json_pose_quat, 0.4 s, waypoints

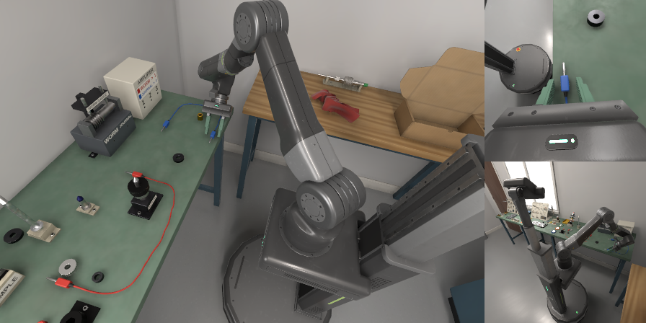R 468 -303 16, -4 63 -77, 100 6 0, 42. Base. Camera 228 347 662, 10 -64 -76, -96 -27 10
{"arm": {"position": [0.468, -0.303, 0.016], "rotation": [0.246, -0.645, -0.687, -0.229], "gripper": 0.042}, "base": [0.000, 0.000, 0.000]}

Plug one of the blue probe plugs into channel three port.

{"arm": {"gripper": 0.002}}
